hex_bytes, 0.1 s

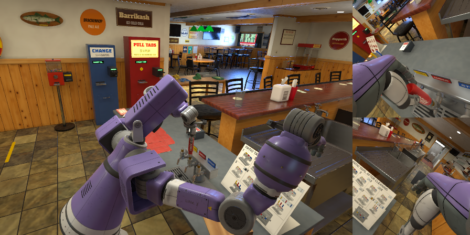R 428 359 566, 15 97 17, 79 -22 58, 96, tips 15 -12 123, 21 106 124, 4 106 125, -12 107 122. L 116 564 1058, 0 100 0, -17 0 -98, 22, tips 15 -27 124, 24 -64 126, 6 -65 125, -10 -43 56. Base. Camera 881, 2 38 93, 100 -4 0

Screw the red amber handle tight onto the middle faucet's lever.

8008008008008008000008008008008008008008008008008008008007FF7FE810800800800EE0800800800800800800800800800800800800800800800
